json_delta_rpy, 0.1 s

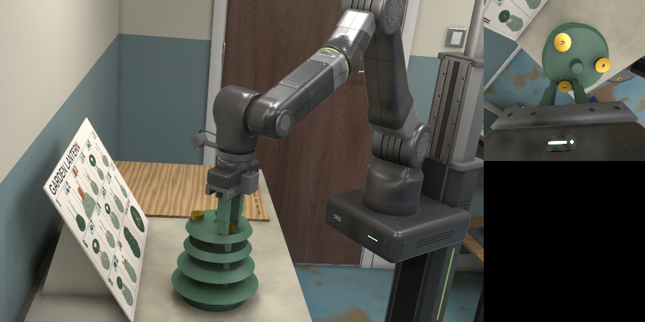R 648 108 994, 0 0 -100, -91 -42 0, 31. Base. Camera 1223 917 1478, -56 -76 -34, -82 56 9

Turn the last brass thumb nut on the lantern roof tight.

{"arm": {"rotation": {"roll": 0.0, "pitch": 0.0, "yaw": 12.2}}}
